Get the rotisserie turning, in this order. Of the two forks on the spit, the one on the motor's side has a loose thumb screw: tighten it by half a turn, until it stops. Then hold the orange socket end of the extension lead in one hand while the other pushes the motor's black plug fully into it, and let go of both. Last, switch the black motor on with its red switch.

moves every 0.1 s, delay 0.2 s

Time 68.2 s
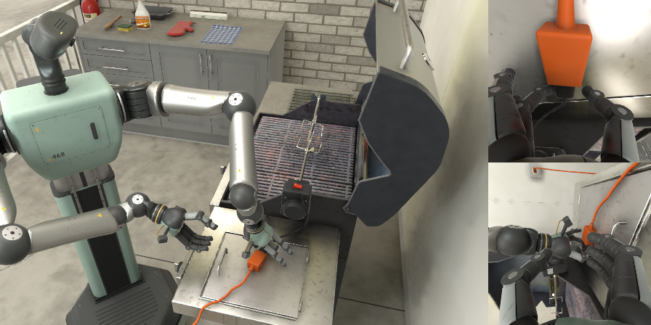C537 R470725457592530476468595495054t500464645i523535647m500535647r477535647e355683412 L512754470518595524414504551043t500530644i523412640m500470646r477411640e493647514

Lt500501501i500493494
hold
Li500498498r500496496
Lr500496496
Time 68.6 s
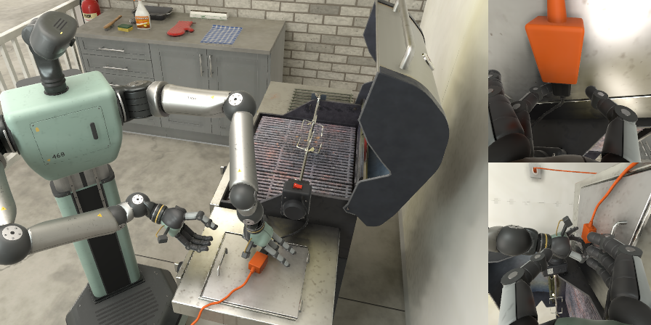C537 R470725457592530476468595495054t500464645i523535647m500535647r477535647e355683412 L512754470518595524414504551051t500535644i523400631m500466647r477400632e493647514

L498493499r500497498
L497483498
L496474496499500500500r500497497
L496468496497499501500e500482508
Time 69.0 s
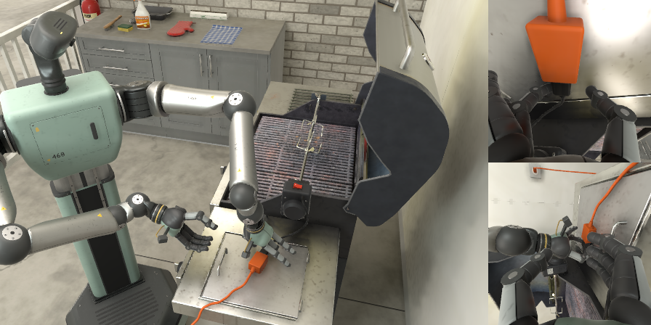C537 R470725457592530476468595495054t500464645i523535647m500535647r477535647e355683412 L512753470518595525414504551051t500535645i523398629m500466647r477400632e493647514

L499461498493497503500
L504454500487496506500
L510450503483495506500
L515451507482494504500
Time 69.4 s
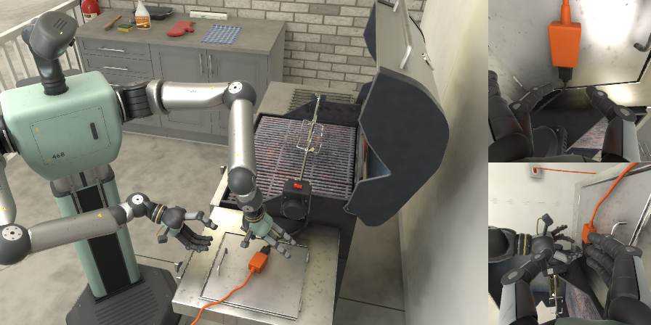C537 R470725457592530476468595495054t500464645i523535647m500535647r477535647e355683412 L511740468516597519413505549051t500535645i523398629m500466647r477398629e493640519

L519453510482493502500
L523457513483493500500e500501552
R499500500 L527461517484492498500e497504551
L529466523485491496500
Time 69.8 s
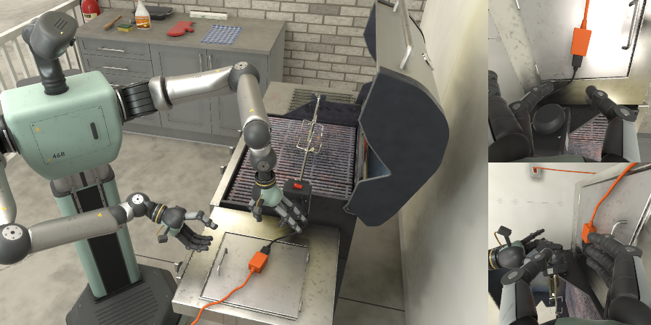C537 R470725457592530476468595495054t500464645i523535647m500535647r477535647e355683412 L517719470510599494409511539051t500535645i523398629m500466647r477397629e496637544

L531470528486491495500
L530474531487491494500
L523482527490493494500
L512491517495495496500
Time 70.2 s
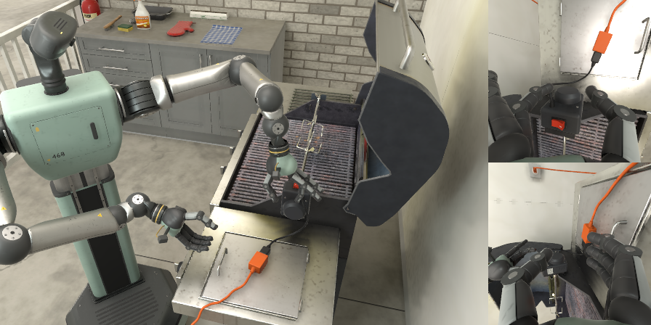C537 R470725457592530476468595495054t500464645i523535647m500535647r477535647e355683412 L530704479517595473406523524051t500535645i523398629m500466647r477397629e494642566

L505495509498497498500
L504496507499498498500
L504496508499498498500
L504495509498498498500
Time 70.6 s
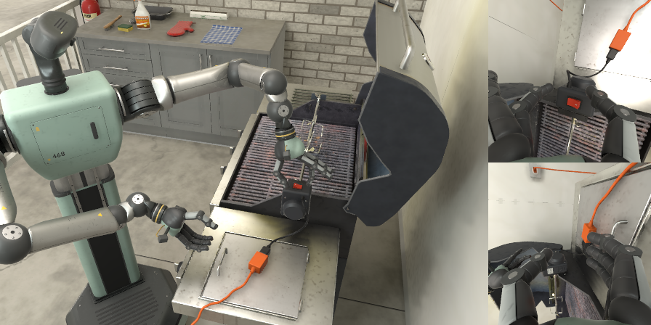C537 R470725457592530476468595495054t500464645i523535647m500535647r477535647e354683412 L538699487525590465406531513051t500535645i523398629m500466647r477397629e491649576

L504495509498498498500
L504497508498498499500
L504497507498498499500
L505496509498498498500
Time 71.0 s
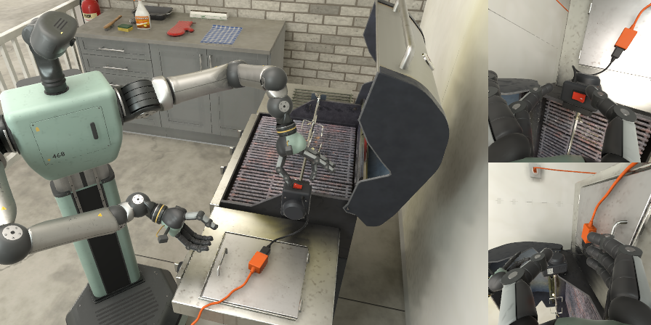C537 R470725457592530476468595495054t500464645i523535647m500535647r477535647e355683412 L540697490528589464406534510051t500535645i523398629m500466647r477397629e490652579

L507494514497497497500
Re500500499 L508493516497497497500e494506513
L505495511498498498500
hold
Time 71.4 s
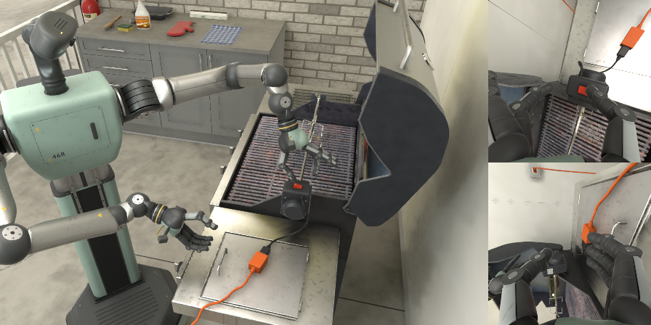C537 R470725457592530476468595495054t500464645i523535647m500535647r477535647e354683412 L543696494532587461407536505051t500535645i523398629m500466647r477397629e489655583

hold
hold
hold
L498499501
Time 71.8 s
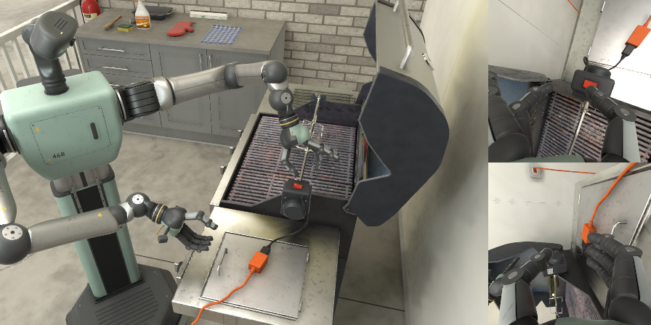C537 R470725457592530476468595495054t500464645i523535647m500535647r477535647e355683412 L545694497534585460408538503051t500535645i523398629m500466647r477397629e487656585

L498503500
L499511499
L499516499
L498514500
L498511500
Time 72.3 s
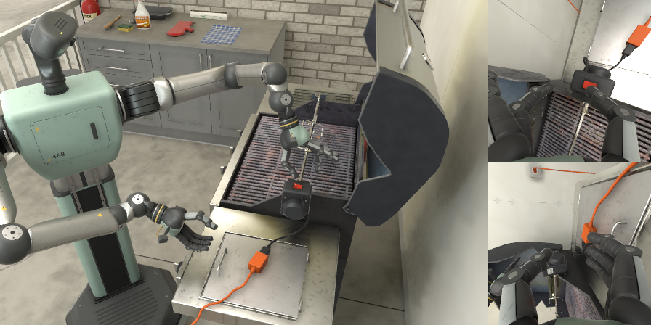C537 R470725457592530476468595495054t500464645i523535647m500535647r477535647e355683412 L545697497534585461408538503051t500535645i523398629m500466647r477397629e487656585

L498509500
L499508500
L499508501
L499508501t500502500
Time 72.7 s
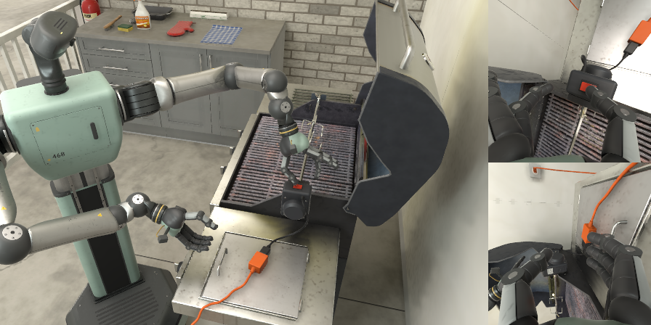C537 R470725457592530476468595495054t500464645i523535647m500535647r477535647e355683412 L545702497534585461408538503051t500534645i523398629m500466647r477397629e487657586

L499506501
Lt500504501
Lt500505501
Lt500506501
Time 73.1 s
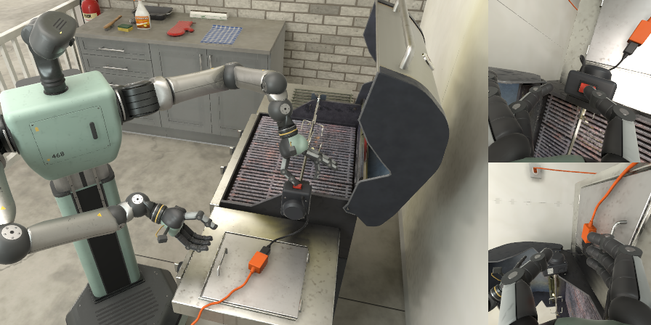C537 R470725457592530476468595495054t500464645i523535647m500535647r477535647e355683412 L544703496534585460407538503047t500531644i523398629m500466647r477397629e486657587

Lt500507502
L500503501
L500495501t500508502
L499486501
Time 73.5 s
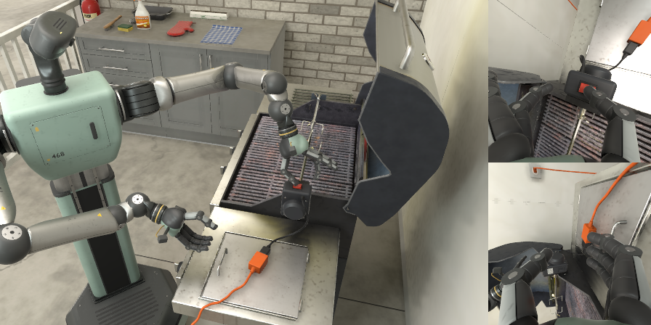C537 R470725457592530476468595495054t500464645i523535647m500535647r477535647e355683412 L544703496533585460407538503048t500531644i523398629m500466647r477397629e486657587

L498483501
L497485502t500499500
L497488501t500497499
L498489501
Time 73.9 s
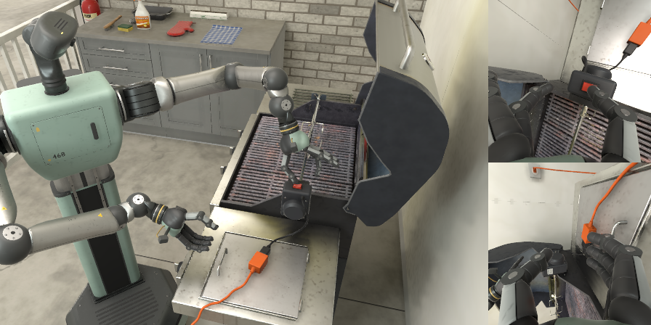C537 R470725457592530476468595495054t500464645i523535647m500535647r477535647e355683412 L545699497534585461407538503054t500538646i523398629m500466647r477397629e487656586

L499489501
L498490501
Re501500500 L497491502t500499500e500494500
L497493503e499493501
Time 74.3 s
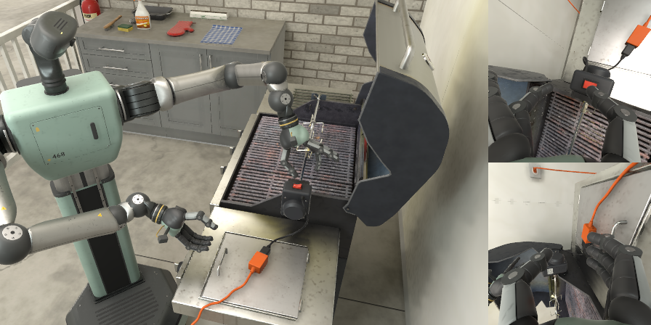C537 R470725457592530476468595495054t500464645i523535647m500535647r477535647e355683412 L545694497534585461408538503052t500536645i523398629m500466647r477397629e487655585

L497494503e499495501
L497492501e499498499
Re500501499 L497493502e498492502
Re500500499 L497494502e498489503
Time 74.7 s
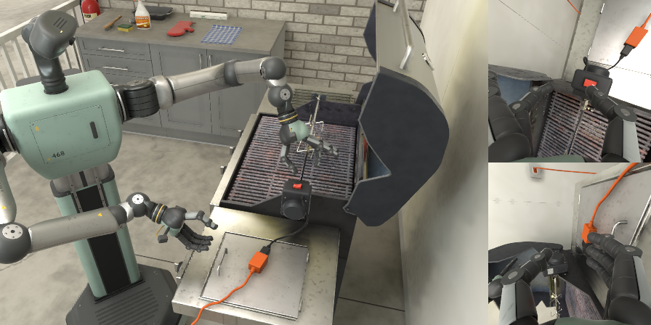C537 R470725457592530476468595495054t500464645i523535647m500535647r477535647e355682412 L544691498534585461408538503051t500535645i523398629m500466647r477397629e487653585

L497493502e496488503
L496490502e497488503
L496489502e498489501
L496490501e498490501
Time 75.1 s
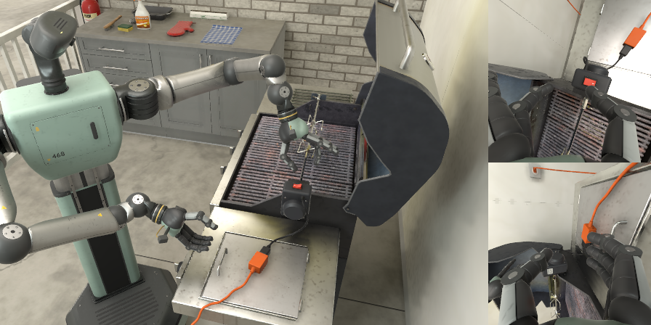C537 R470725457592530476468595495054t500464645i523535647m500535647r477535647e355682412 L544690499534585461407538503051t500535645i523398629m500466647r477397629e487652586

L497492501e498492502
L497493502e499494500
L497493502e499496501
L497493502e499497501
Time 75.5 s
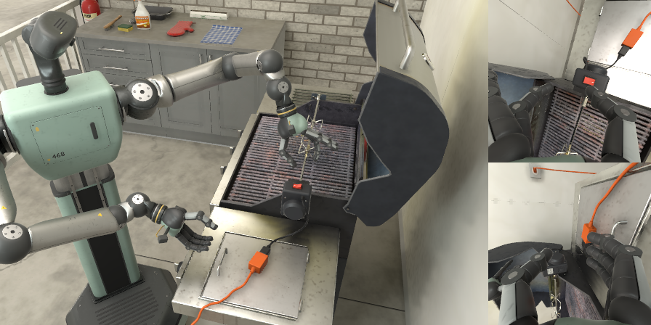C537 R470725457592530476468595495054t500464645i523535647m500535647r477535647e355682412 L543686499534585461408538503051t500535645i523398629m500466647r477397629e486647587

L496491503e498492501
L495486505e495485504
L494484505e494484505
L496490503e497491502
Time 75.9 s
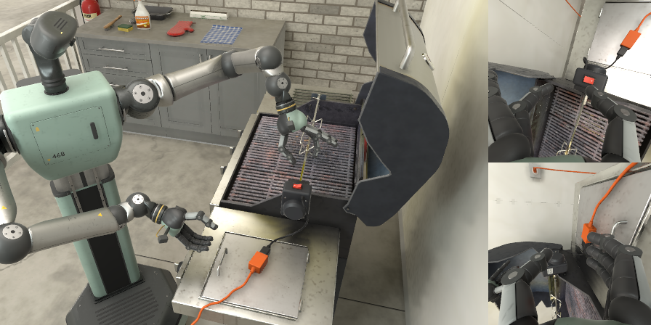C537 R470725457592530476468595495054t500464645i523535647m500535647r477535647e355683412 L542683500534585461408538503051t500535645i523398629m500466647r477397629e485645587

L498497501
hold
hold
hold
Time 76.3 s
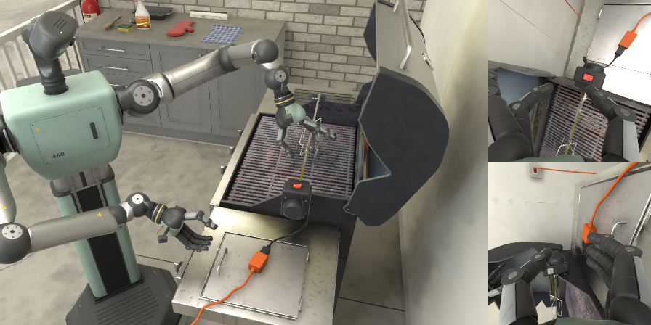C537 R470725457592530476468595495054t500464645i523535647m500535647r477535647e355682412 L541678501534585461408538503051t500535645i523398629m500466647r477397629e484640589

hold
hold
hold
hold
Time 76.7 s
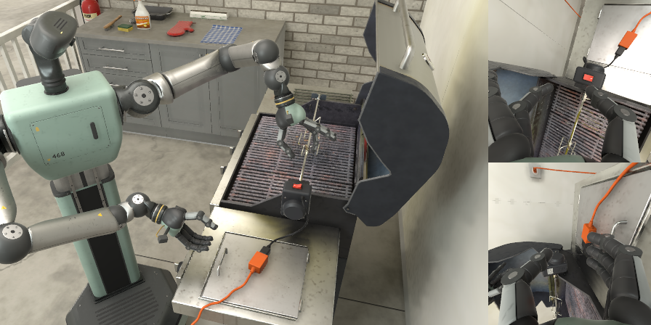C537 R470725457592530476468595495054t500464645i523535647m500535647r477535647e355682412 L541678501534585461408538503051t500535645i523398629m500466647r477397629e484641589

hold
L498499501
hold
hold
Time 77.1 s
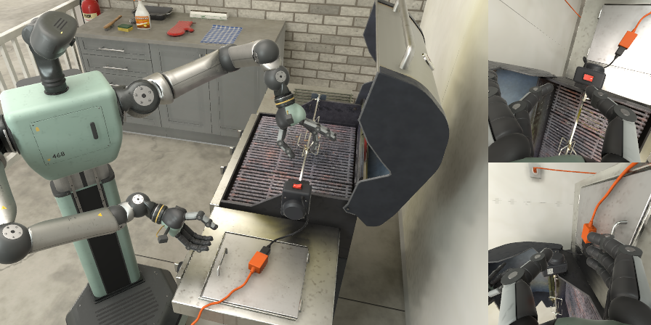C537 R470725457592530476468595495054t500464645i523535647m500535647r477535647e355682412 L541678501534585461408538503051t500535645i523398629m500466647r477397629e484641589

hold
hold
hold
hold
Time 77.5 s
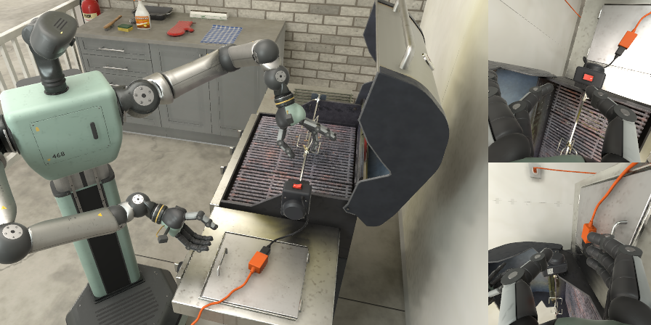C537 R470725457592530476468595495054t500464645i523535647m500535647r477535647e355682412 L541678501534585461408538503051t500535645i523398629m500466647r477397629e483640589

hold
hold
hold
hold
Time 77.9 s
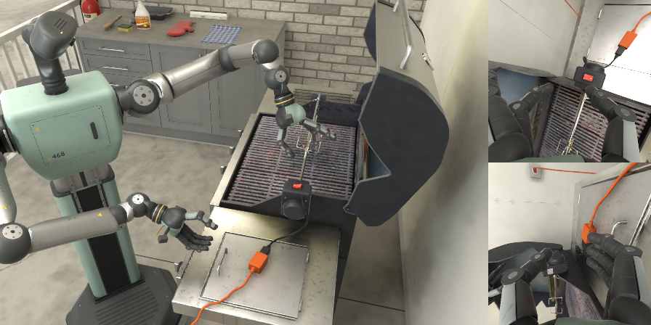C537 R470725457592530476468595495054t500464645i523535647m500535647r477535647e355682412 L541678501534585461408538503051t500535645i523398629m500466647r477397629e483640589

hold
hold
hold
hold
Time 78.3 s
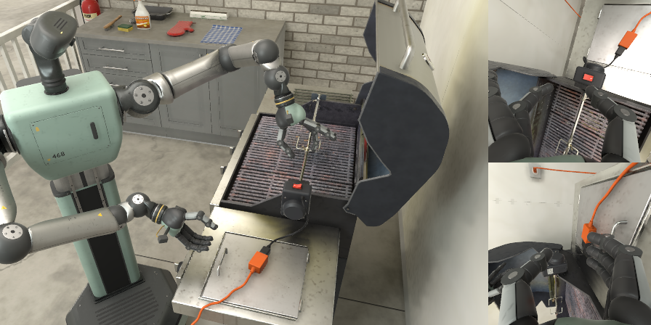C537 R470725457592530476468595495054t500464645i523535647m500535647r477535647e355682412 L541678501534585461408538503051t500535645i523398629m500466647r477397629e483640589

hold
hold
hold
hold
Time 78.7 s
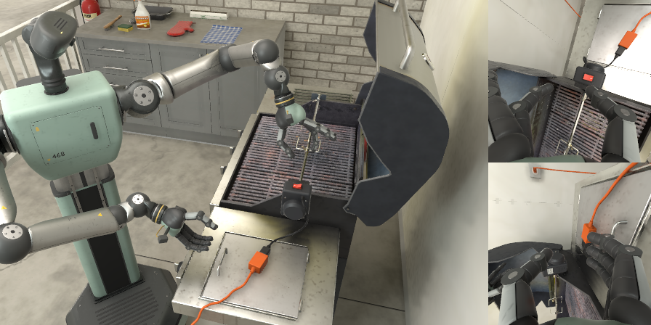C537 R470725457592530476468595495054t500464645i523535647m500535647r477535647e355682412 L541678501534585461408538503051t500535645i523398629m500466647r477397629e483640589

done
